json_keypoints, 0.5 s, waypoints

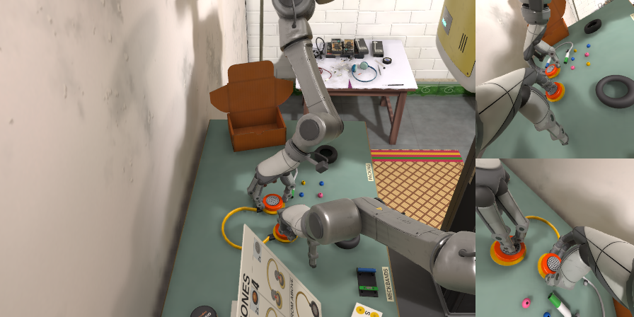R 517 104 29, -1 1 -100, 99 14 -1, 45, tips 14 21 134, 26 81 135, 6 82 135, -11 47 61. L 457 247 39, 3 -3 -100, -50 86 -4, 104, tips 9 10 133, 26 -112 135, 7 -113 135, -11 -44 71. Camera 528 898 887, 7 -74 -67, -100 -3 -6
{"right": {"points": [517.5, 102.6, 148.7, 484.4, 99.8, 28.9, 548.7, 108.9, 28.5], "thumb": [13.7, 20.7, 133.6], "index": [26.1, 81.4, 135.3], "middle": [6.1, 82.1, 134.7], "ring": [-10.9, 46.7, 60.5]}, "left": {"points": [453.2, 250.4, 159.0, 425.5, 300.0, 36.5, 487.6, 193.1, 41.7], "thumb": [8.8, 9.8, 133.1], "index": [26.0, -112.2, 135.0], "middle": [6.7, -112.8, 135.0], "ring": [-10.6, -43.6, 71.0]}}

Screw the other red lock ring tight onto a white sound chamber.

{"right": {"points": [516.1, 104.7, 148.4, 490.5, 108.5, 28.3, 542.6, 100.8, 28.5], "thumb": [13.7, 19.6, 133.6], "index": [26.0, 82.5, 135.3], "middle": [6.1, 83.3, 134.7], "ring": [-10.9, 46.8, 60.6]}, "left": {"points": [453.5, 248.7, 150.7, 423.3, 302.2, 30.9, 484.0, 196.1, 30.5], "thumb": [9.0, 9.9, 133.1], "index": [25.1, -112.3, 134.9], "middle": [7.2, -105.4, 137.2], "ring": [-10.6, -43.6, 70.6]}}
